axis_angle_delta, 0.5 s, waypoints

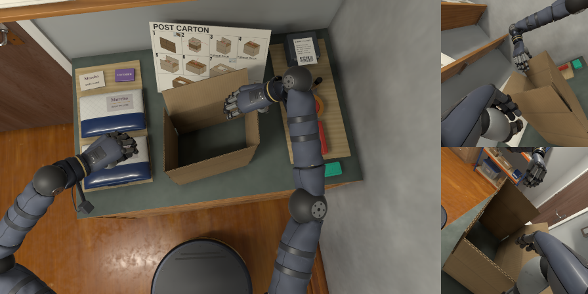R 668 -205 1121, 8 1 -100, -9 100 0, 96, tips 15 -12 123, 21 106 124, 4 106 125, -13 106 121, -28 103 103. L 553 136 1147, 24 -34 -91, -53 74 -42, 5, tips 15 -37 124, 21 -57 126, 4 -57 126, -12 -57 122, -28 -60 109. Base. Camera 352 -105 2034, 23 -1 -97, -4 -100 0

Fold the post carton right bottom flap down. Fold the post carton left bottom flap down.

right position: 2.4 2.6 -0.4; rotation: -0.04 -1.00 0.07 6.3; thumb: 0.0 0.0 0.0; index: 0.0 0.0 0.0; middle: -0.1 0.0 0.0; ring: 0.0 0.0 0.0; little: 0.0 0.1 -0.1
left position: -0.8 -6.7 -3.1; gripper: 0.5; thumb: 0.0 0.0 0.0; index: 0.0 0.0 -0.1; middle: 0.0 -0.1 0.0; ring: 0.0 0.0 0.0; little: 0.0 0.0 0.0
base: 0.0 0.0 0.0
